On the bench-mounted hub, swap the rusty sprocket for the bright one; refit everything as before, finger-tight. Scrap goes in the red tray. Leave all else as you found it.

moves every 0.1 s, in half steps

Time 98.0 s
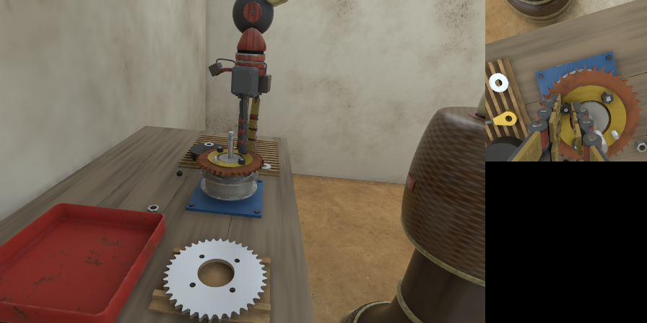C524 R506559406500600501471500404013e581416401

hold
hold
hold
hold
hold
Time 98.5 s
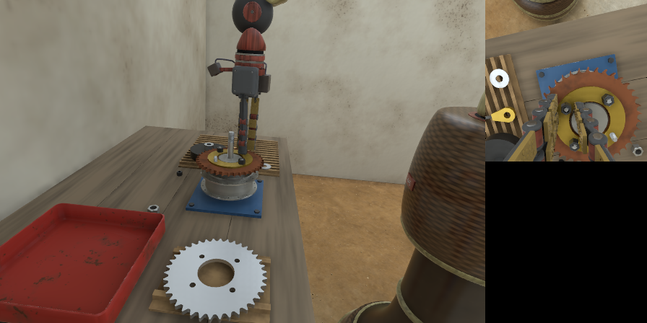C524 R506559406500600500474500404022e581416401

R502498502500548500500
R502498502500598500500
R502496502500624500500
R502496502500624502500
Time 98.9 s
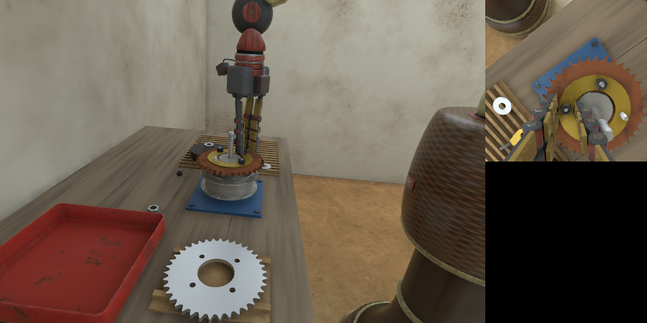C524 R506559406500600500428500430022e580416401

R504496501500624500500
R504496501500626500500
R502496502500626500500
R502496502500626500500
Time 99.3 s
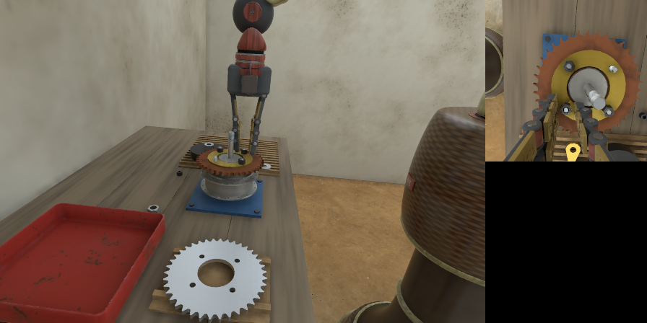C524 R506559406500600500401500510022e581415401

R502498502500624500500
R502496502500624500500
R502496502500626500500
R503496504500618500486
